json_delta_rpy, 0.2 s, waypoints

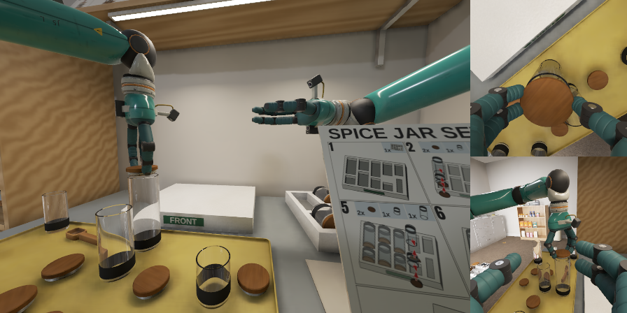R 515 -124 305, 0 100 0, 100 0 0, 61, tips 0 -40 145, 12 38 146, -12 38 147. L 556 138 189, 3 1 -100, -84 -53 -3, 51, tips 0 34 145, 12 -34 146, -12 -35 146. Base. Camera 188 -13 235, 99 -14 -8, -14 -99 0

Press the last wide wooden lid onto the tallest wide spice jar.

{"right": {"position": {"x": -1.0, "y": 0.2, "z": 0.0}, "thumb": {"thumb_x": 0.0, "thumb_y": -0.4, "thumb_z": 0.0}, "index": {"index_x": 0.0, "index_y": 0.3, "index_z": 0.0}, "middle": {"middle_x": 0.0, "middle_y": -0.1, "middle_z": 0.0}}, "left": {"position": {"x": 0.9, "y": -1.2, "z": -12.0}, "rotation": {"roll": -0.1, "pitch": -0.1, "yaw": 0.0}, "grip": 0.29, "thumb": {"thumb_x": 0.0, "thumb_y": -39.4, "thumb_z": -16.7}, "index": {"index_x": 0.0, "index_y": 32.8, "index_z": -10.0}, "middle": {"middle_x": 0.0, "middle_y": 33.9, "middle_z": -10.5}}, "base": {"forward": -0.1, "left": 0.0, "turn_left": 0.0}}
